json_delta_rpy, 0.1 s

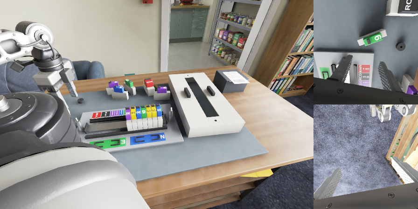R 298 -358 300, 0 0 -100, 0 100 0, 110. L 118 559 109, 0 0 -100, 69 72 0, 58. Base. Head 49 40. Camera 96 64 410, 51 58 -64, 75 -66 0

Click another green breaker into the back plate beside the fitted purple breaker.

{"left": {"position": {"x": -3.0, "y": 4.5, "z": -1.1}, "rotation": {"roll": 0.0, "pitch": 0.0, "yaw": 4.1}}}
